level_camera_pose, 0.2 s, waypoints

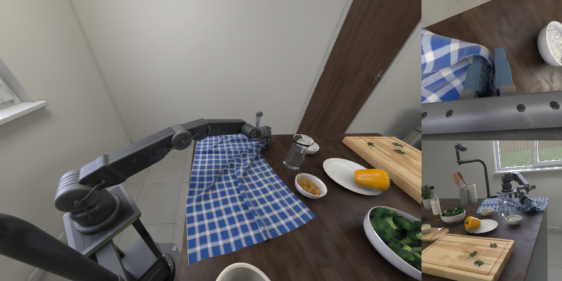R 312 434 633, 74 47 49, 67 -60 -43, 12. Camera 492, 0 59 81, 100 0 0
R578608408574547549567440457012

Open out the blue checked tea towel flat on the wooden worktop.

R578608408574547549567439457030
